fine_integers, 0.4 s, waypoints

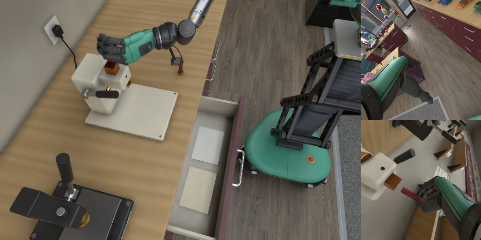R 350 -841 494, -13 -99 -1, 99 -13 -1, 11, tips 15 35 124, 22 60 125, 5 61 125, -12 56 122, -28 58 109. L 549 -9 646, 0 0 -100, -100 0 0, 96, tips 15 12 123, 21 -106 124, 4 -106 125, -13 -107 122, -28 -104 102. Camera 777 -510 937, -48 -14 -87, -25 97 -2
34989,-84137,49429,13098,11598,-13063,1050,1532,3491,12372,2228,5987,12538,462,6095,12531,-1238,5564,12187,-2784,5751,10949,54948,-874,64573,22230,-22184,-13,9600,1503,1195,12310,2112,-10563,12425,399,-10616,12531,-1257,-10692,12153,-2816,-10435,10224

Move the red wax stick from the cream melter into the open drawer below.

34792,-78488,48726,14543,12613,-12114,0,1623,4740,11978,2081,4992,12219,462,5495,12231,-1237,5551,12185,-2776,5747,10951,54882,-758,64639,22232,-22182,3,9600,1503,1195,12310,2112,-10563,12425,399,-10616,12531,-1257,-10692,12153,-2816,-10435,10224
